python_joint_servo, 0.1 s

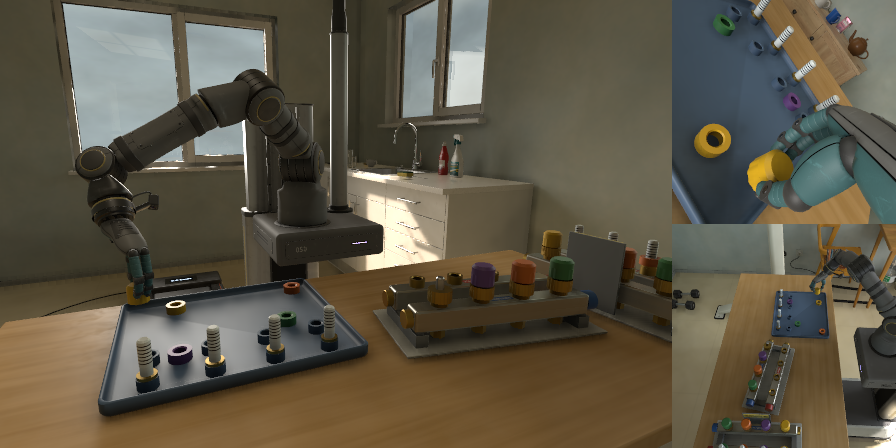R joints 35 52 -44 84 76 75 -120, 353 -385 66, 0 0 -100, 96 29 0, 27, tips 13 19 104, 20 58 105, 5 59 105. Torso joints 573. Base. Camera 1050 -328 307, -90 39 -21, 39 92 0
arm.servo_j([0.610, 0.909, -0.776, 1.469, 1.331, 1.307, -2.095])
arm.gripper.move(0.027)
arm.move_thumb(0.013, 0.019, 0.104)
arm.move_index(0.020, 0.058, 0.105)
arm.move_middle(0.005, 0.059, 0.105)
torso.move(0.573)
base.move(0.000, 0.000, 0.000)

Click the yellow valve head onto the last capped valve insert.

arm.servo_j([0.611, 0.906, -0.777, 1.464, 1.327, 1.312, -2.089])
arm.gripper.move(0.012)
arm.move_thumb(0.014, 0.037, 0.099)
arm.move_index(0.019, 0.048, 0.103)
arm.move_middle(0.005, 0.049, 0.102)
